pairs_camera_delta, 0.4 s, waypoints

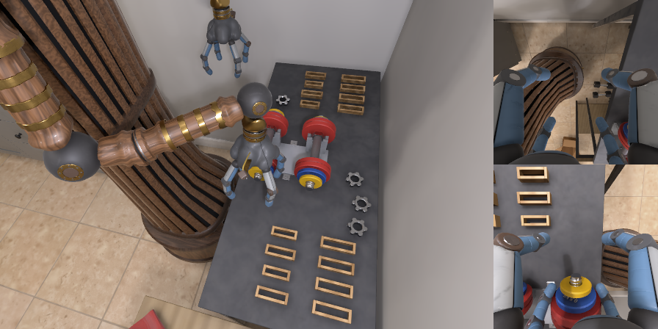R 25 58 828, 2 73 68, -49 -59 65, 140, tips 0 -77 179, 77 0 179, -3 82 179, -80 4 178. L -75 -395 1088, 6 65 76, 87 -41 28, 136, tips 0 78 179, 77 0 179, 0 -78 179, -77 0 179. Base. Camera 1621, -9 -54 -84

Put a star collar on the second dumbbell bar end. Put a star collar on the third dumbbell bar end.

R: position x=+0 y=+1 z=+0 rotation rx=+0.0 ry=+0.0 rz=+0.1 grip=-4 thumb thumb_x=+0 thumb_y=+0 thumb_z=+0 index index_x=+0 index_y=+0 index_z=+0 middle middle_x=+3 middle_y=-4 middle_z=+0 ring ring_x=+2 ring_y=-3 ring_z=+0 | L: position x=+0 y=+0 z=+0 rotation rx=+0.1 ry=+0.0 rz=+0.0 grip=-1 thumb thumb_x=+0 thumb_y=+0 thumb_z=+0 index index_x=+0 index_y=+0 index_z=+0 middle middle_x=+0 middle_y=+0 middle_z=+0 ring ring_x=+0 ring_y=+0 ring_z=+0 | base forward=+0 left=+0 turn_left=+0.0
